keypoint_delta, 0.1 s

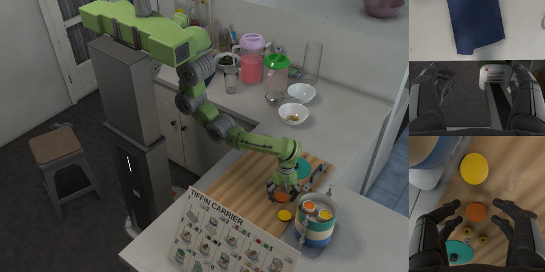R 254 1206 998, 0 100 0, -100 0 3, 58, tips 19 -37 146, 18 37 146, -18 37 147, -18 -37 147. L -161 1102 1852, 0 100 0, 75 0 -66, 126, tips 18 74 147, 18 -74 147, -18 -74 147, -18 74 147. Base. Camera 1253, -3 66 75, 100 5 0

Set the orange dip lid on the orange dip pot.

R500518500505500500496500501t500500500i500501500m500501500r500499500 L500500500 B500500500
